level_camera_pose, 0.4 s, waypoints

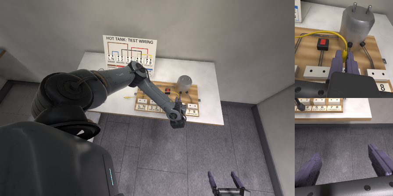R 349 708 -50, 9 65 75, 99 -14 0, 94. L 209 790 391, 20 43 88, 98 0 -21, 10. Base. Head 71 63. Camera 1770, 0 89 45, 100 0 0
R587677238509565575599486500094 L552698348520543588598500479010 B500500500 E500500

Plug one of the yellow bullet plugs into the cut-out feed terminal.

L556705347519538591598500480000 E499500
